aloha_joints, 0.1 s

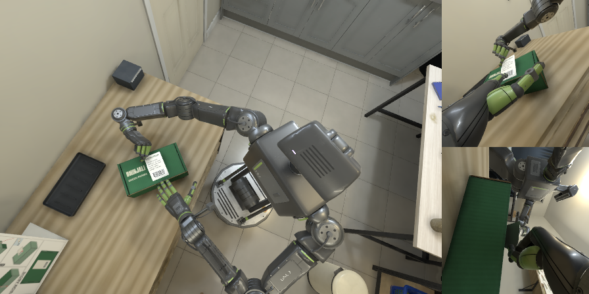R joints 44 51 -27 46 135 -112 -156, 479 -364 970, 49 77 -41, -72 62 32, 0, tips 32 58 114, 19 38 119, 6 46 62, -10 43 56, -22 42 50. L joints 73 17 -86 96 79 -42 1, 412 -140 932, -6 -22 -97, -22 95 -20, 75, tips 111 -58 58, 27 -144 96, 4 -153 102, -18 -145 97, -40 -123 85. Torso joints 434. Base. Camera 362 -26 1885, -23 -23 -94, -86 51 9
[1.268, 0.290, -1.498, 1.675, 1.379, -0.730, 0.014, 0.79, 0.111, -0.058, 0.058, 0.027, -0.144, 0.096, 0.004, -0.153, 0.102, -0.018, -0.145, 0.097, -0.040, -0.123, 0.085, 0.767, 0.895, -0.467, 0.798, 2.360, -1.953, -2.726, 0.00, 0.032, 0.058, 0.114, 0.019, 0.038, 0.119, 0.006, 0.046, 0.062, -0.010, 0.043, 0.056, -0.022, 0.042, 0.050, 0.434, 0.000, 0.000, 0.000]

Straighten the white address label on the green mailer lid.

[1.280, 0.177, -1.497, 1.573, 1.407, -0.760, -0.018, 0.79, 0.111, -0.058, 0.058, 0.027, -0.143, 0.097, 0.004, -0.153, 0.102, -0.018, -0.145, 0.097, -0.040, -0.123, 0.085, 0.767, 0.895, -0.467, 0.797, 2.360, -1.953, -2.727, 0.01, 0.020, 0.064, 0.112, 0.022, 0.024, 0.110, 0.006, 0.046, 0.062, -0.010, 0.043, 0.056, -0.022, 0.042, 0.050, 0.434, 0.000, 0.000, 0.000]
